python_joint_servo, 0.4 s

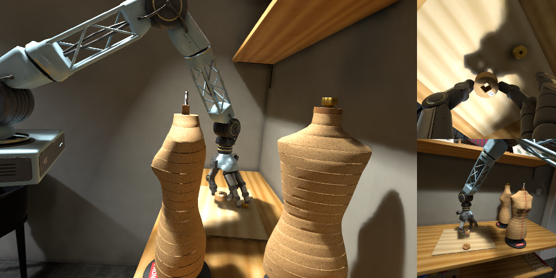R joints 9 50 17 98 -24 36 87, 751 39 67, 0 -1 -100, 42 -91 0, 47, tips 0 -37 176, 30 107 170, 0 34 178, -30 107 170. Torso joints 528. Camera 329 -735 449, 40 90 -17, 92 -40 7
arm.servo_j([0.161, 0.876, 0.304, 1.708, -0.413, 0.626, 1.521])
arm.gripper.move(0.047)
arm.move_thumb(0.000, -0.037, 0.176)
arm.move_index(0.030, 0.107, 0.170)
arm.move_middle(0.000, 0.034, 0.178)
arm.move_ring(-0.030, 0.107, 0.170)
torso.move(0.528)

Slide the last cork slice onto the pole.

arm.servo_j([0.251, 0.708, 0.350, 1.797, -0.353, 0.709, 1.427])
arm.gripper.move(0.032)
arm.move_thumb(0.000, -0.021, 0.172)
arm.move_index(0.030, 0.100, 0.175)
arm.move_middle(0.000, 0.010, 0.171)
arm.move_ring(-0.030, 0.102, 0.174)
